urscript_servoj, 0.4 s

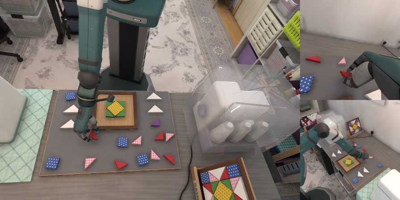R joints -5 56 95 -13 32, 698 89 68, 12 33 -94, 94 -34 0, 9, tips 15 29 125, 16 62 126, 6 44 69. Torso joints 642. Base. Camera 937 280 782, -56 -1 -83, -23 96 14
servoj([-0.0906, 0.9859, 1.6640, -0.2352, 0.5534])
rq_move(232)
set_thumb([0.015, 0.029, 0.125])
set_index([0.016, 0.062, 0.126])
set_middle([0.006, 0.044, 0.069])
set_torso([0.642])
set_base([0.000, 0.000, 0.0000])

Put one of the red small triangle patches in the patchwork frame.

servoj([-0.2213, 0.8662, 1.9642, -0.4127, 0.5453])
rq_move(255)
set_thumb([0.016, 0.034, 0.124])
set_index([0.016, 0.057, 0.125])
set_base([0.000, 0.000, -0.0005])
